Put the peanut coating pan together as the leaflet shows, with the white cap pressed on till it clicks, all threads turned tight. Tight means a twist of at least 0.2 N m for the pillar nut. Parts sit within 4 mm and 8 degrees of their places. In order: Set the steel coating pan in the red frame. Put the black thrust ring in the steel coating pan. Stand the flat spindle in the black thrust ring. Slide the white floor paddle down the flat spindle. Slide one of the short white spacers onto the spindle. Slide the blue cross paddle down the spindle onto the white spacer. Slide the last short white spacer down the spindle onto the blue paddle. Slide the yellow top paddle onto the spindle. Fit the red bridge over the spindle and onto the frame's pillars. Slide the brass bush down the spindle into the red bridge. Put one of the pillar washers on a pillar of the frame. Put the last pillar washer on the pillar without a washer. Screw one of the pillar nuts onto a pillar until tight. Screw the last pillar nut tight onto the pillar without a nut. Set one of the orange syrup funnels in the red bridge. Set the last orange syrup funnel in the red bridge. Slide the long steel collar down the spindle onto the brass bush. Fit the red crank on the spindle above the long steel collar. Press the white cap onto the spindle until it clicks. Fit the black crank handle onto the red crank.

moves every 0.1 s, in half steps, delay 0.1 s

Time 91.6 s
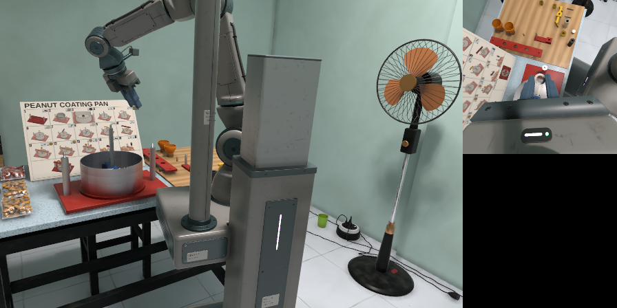C517 R419550527524585547589500454021e486472483

R439508462500434502500
R445514463500438500500
R452524468500446500500
R470532481498466500500
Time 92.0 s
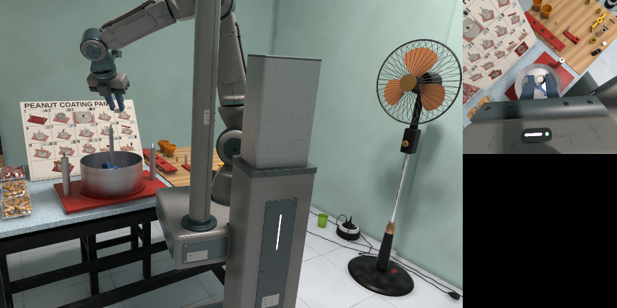C517 R405554518498584554600500504021e488471481

R488534492498486500500
R498524498
hold
hold
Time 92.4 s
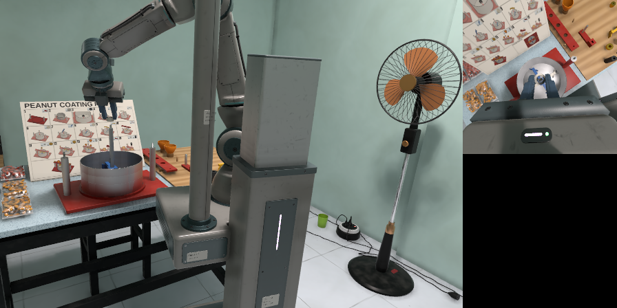C517 R404558517494585553599500510021e487472481

hold
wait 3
R500506502502500500500
R501514504
R501516504502500502500
